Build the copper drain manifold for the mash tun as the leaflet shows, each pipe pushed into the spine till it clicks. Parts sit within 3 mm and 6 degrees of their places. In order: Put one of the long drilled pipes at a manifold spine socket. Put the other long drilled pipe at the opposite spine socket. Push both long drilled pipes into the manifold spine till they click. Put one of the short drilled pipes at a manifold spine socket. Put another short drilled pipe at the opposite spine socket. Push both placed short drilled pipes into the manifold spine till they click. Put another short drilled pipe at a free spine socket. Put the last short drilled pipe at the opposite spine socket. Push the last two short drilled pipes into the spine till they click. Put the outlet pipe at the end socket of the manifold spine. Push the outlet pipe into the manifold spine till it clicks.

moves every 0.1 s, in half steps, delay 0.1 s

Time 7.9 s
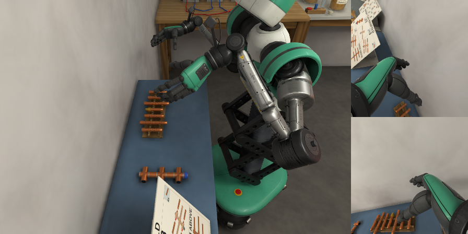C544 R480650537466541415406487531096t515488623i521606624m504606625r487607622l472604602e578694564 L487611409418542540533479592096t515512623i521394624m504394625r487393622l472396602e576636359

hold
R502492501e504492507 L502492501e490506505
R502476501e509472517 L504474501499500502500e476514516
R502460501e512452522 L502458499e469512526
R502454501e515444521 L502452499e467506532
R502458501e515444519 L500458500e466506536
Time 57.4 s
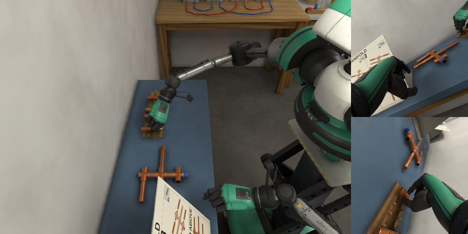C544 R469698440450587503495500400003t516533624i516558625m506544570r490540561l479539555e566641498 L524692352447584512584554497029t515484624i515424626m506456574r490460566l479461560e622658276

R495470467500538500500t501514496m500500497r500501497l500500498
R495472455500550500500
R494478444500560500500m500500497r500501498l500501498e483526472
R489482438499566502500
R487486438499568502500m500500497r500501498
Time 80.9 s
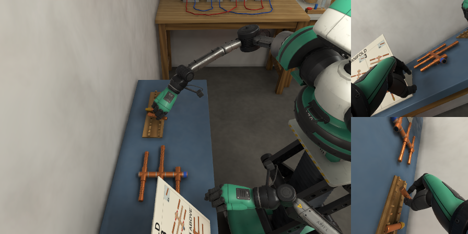C544 R477690449456587522457501410003t515534625i516560626m507545563r490542556l478541551e574632508 L524692352446584513584554497020t515478624i515429626m506457574r490460566l478461560e622657276

R532494414500556500500
R534496408499562502500
R538498403501566502500
R540504401501568502500
R537510405501568502500
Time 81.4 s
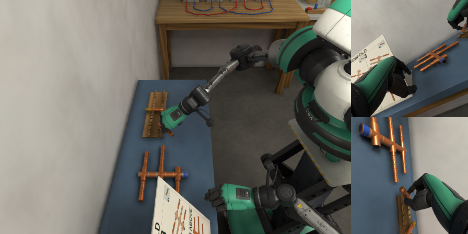C544 R487690426474587542415500447003t515534625i516560626m507545563r490542556l478541551e565652491 L524692352447584513584554497020t515478624i515429626m506457574r490460566l478461560e622657276

R534522414504566501500
R529534425504562501500
R524538442502552501500e475534396
R518540460502540499500
R511532476502526499500
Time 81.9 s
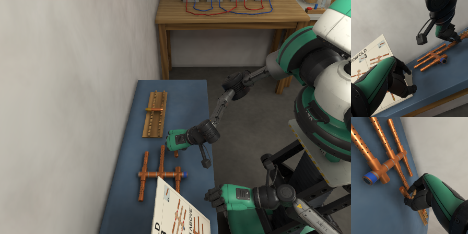C544 R495698409498587550400500496003t515534625i516560626m507545563r490542556l478541551e557664463 L524692352447584513584554497020t515478624i515429626m506457574r490460566l478461560e622658276

R506522487502512501500
R503512497500504500500
hold
R500500500
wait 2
R501500498
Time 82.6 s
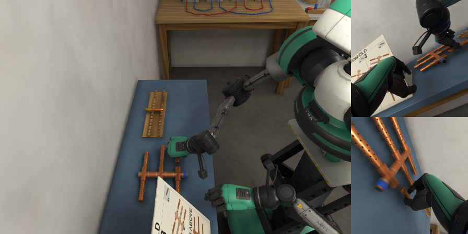C544 R496702407501586550400500501003t515534625i516560626m507545563r490542556l478541551e557666459 L524692352447584513584554497020t515478624i515429626m506457574r490460566l478461560e622658276

R502502494
R501506490
R502510486
R502508486
R502506488
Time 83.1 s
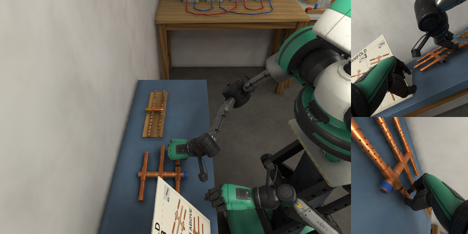C544 R496703405501586550400501501003t515534625i516560626m507545563r490542556l478541551e557666457 L524692352447584513584554497020t515478624i515429626m506457574r490460566l478461560e622658276

hold
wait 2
R500500500
hold
R499502496
R500502492
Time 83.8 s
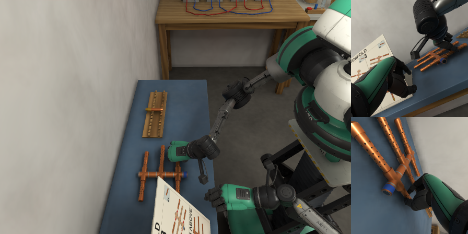C544 R496704404501586550400501501003t515534625i516560626m507545563r490542556l478541551e557666456 L524692352447584513584554497020t515478624i515429626m506457574r490460566l478461560e622658276

R500500485
R499498483
R500498487
R500498492
R499500496t503515495r500501499
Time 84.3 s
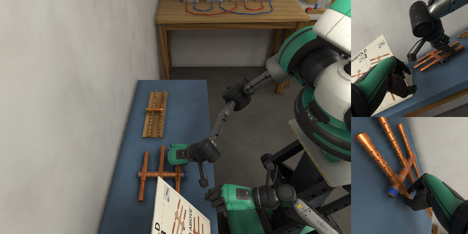C544 R496704400501586550400501501003t514534625i516560626m507545563r490542556l478541551e556666453 L524692352446584513584554497020t515478624i515429626m506457574r490460566l478461560e622658276

hold
hold
R500498500t503511496i502489496 L490500505497498497500t500496500i499503500
Rt501504499i501496499 L478498512492496491500t500495499i500505499
R500498500t499500500i500501500 L462498522484492483500t501483496i502516496m500500498r500500498l501500498
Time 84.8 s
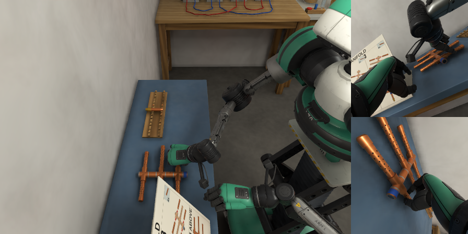C544 R496704400501586550400501501004t515533625i516559626m507545563r490543556l478541551e556666453 L522692353449585510585552497016t515475624i515431625m506457574r490460566l478461560e619660278

R500496500t499499500i499502500 L449500531476490474500t500497499i500504499m500499500r500501500l501500500
R499490502t499499500i499502500 L437506535472490467500t501489497i501511497m500500498r500500498l501500498
R500484506496500501500t500498500i500502500 L433512534469488464500t500507502i499494502m500500501r500500501l500500501
R506480516487498502500t500495500i500505500m500500502r500499502l500499501 L437518521469488466500t500498500i500502500m500501500r500499499l500500499
R510480528477496501500t500495500l501498503 L445522509470490468500t500508502i499492502m500500502r500500501l500500501
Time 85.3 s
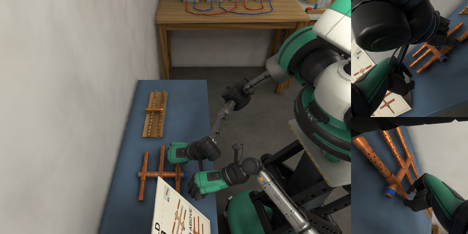C544 R496701401500589547400500501009t514530625i516563626m507545563r490543556l478541551e557666456 L507695359475595482597525497006t515468623i516438624m506457573r490460565l479461559e593670298

R513482546464494502500m500499507r500499505l501498505 L457524496478492475500r500500501
R516488557453492503500m500499504r500499503l500499503 L469522491484494483500
R519492562444490504500m499499507r500499506l500500502e572488628 L481516488
R518496560442490506500t501500500m499500505r500499505l500500502e581472627 L490508493497500497500
R513500546446490505500m500500505r500499505 L495504494500500500500
